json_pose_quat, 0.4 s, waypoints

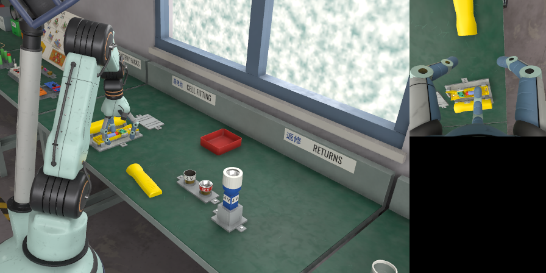R 228 372 118, 1 0 -100, -87 49 -1, 81, tips 0 -49 146, 42 24 147, -42 25 146. Base. Camera -163 -933 866, 43 76 -49, 88 -48 4
{"arm": {"position": [0.228, 0.372, 0.118], "rotation": [0.007, -0.503, 0.864, -0.002], "gripper": 0.081, "thumb": [0.000, -0.049, 0.146], "index": [0.042, 0.024, 0.147], "middle": [-0.042, 0.025, 0.146]}, "base": [0.000, 0.000, 0.000]}

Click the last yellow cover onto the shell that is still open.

{"arm": {"position": [0.247, 0.261, 0.108], "rotation": [0.004, -0.696, 0.718, -0.002]}}
